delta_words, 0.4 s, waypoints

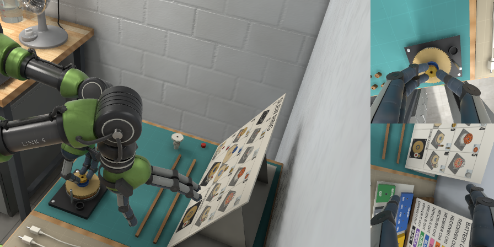R 23 620 512, 62 78 5, 78 -62 5, 126, tips 0 -75 146, 12 74 147, -12 74 147. L -184 792 734, 2 100 0, -59 1 -80, 13, tips 0 16 144, 12 -15 146, -12 -13 146. Camera 854, 7 62 78, 99 -11 0

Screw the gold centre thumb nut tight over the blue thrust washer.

R right 0i500500500m500500500 L right 0 cw 5 tipleft 1 open 2t500501500i500499501m500499500
